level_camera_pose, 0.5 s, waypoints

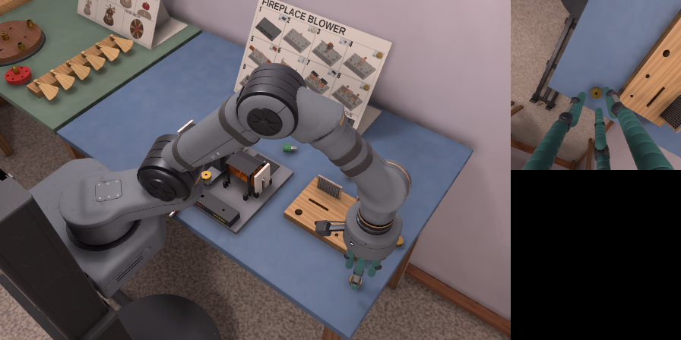R 189 886 463, 0 100 0, -59 0 81, 41. Base. Camera 940, -3 76 65, 100 3 0
R547722366500600500441500581041 B500500500

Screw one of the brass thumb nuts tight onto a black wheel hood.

R547730366500600500441500581013
